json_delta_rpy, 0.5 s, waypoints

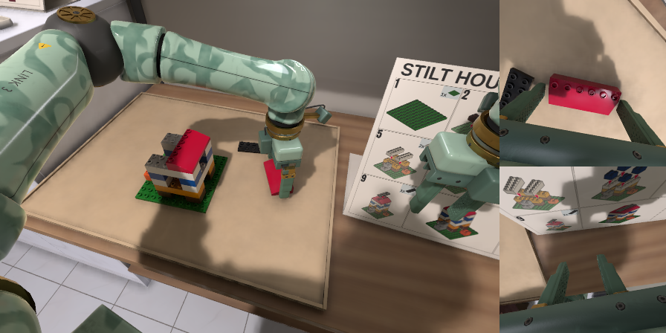R 497 -126 131, 0 0 -100, 23 -97 0, 43. L 538 140 29, 0 0 -100, -81 -58 0, 107. Base. Head 27 48. Camera 195 36 441, 60 30 -74, 45 -89 0

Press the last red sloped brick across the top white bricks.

{"right": {"position": {"x": -0.3, "y": 0.0, "z": 0.2}}, "left": {"position": {"x": -0.6, "y": 1.8, "z": 10.7}, "rotation": {"roll": 0.0, "pitch": 0.1, "yaw": 0.0}, "grip": 0.77}, "base": {"forward": -0.1, "left": -0.1, "turn_left": 0.0}, "head": {"pan": -0.1, "tilt": 0.0}}
